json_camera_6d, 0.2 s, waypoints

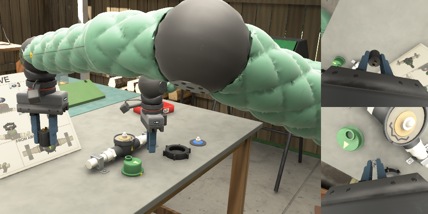R -30 130 1114, -3 95 30, -28 -30 91, 13. L -287 79 868, -3 95 30, -99 -6 10, 30. Camera 511, 3 -95 -30
{"right": {"position": [-0.030, 0.130, 1.114], "rotation": [-0.959, 0.056, -0.278, -0.282, -0.295, 0.913], "gripper": 0.013}, "left": {"position": [-0.287, 0.079, 0.868], "rotation": [-0.112, 0.293, -0.949, -0.993, -0.064, 0.097], "gripper": 0.030}}

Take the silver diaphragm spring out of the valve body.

{"right": {"position": [-0.030, 0.145, 1.119], "rotation": [-0.959, 0.056, -0.278, -0.282, -0.295, 0.913], "gripper": 0.000}, "left": {"position": [-0.287, 0.079, 0.869], "rotation": [-0.112, 0.293, -0.949, -0.993, -0.064, 0.097], "gripper": 0.016}}
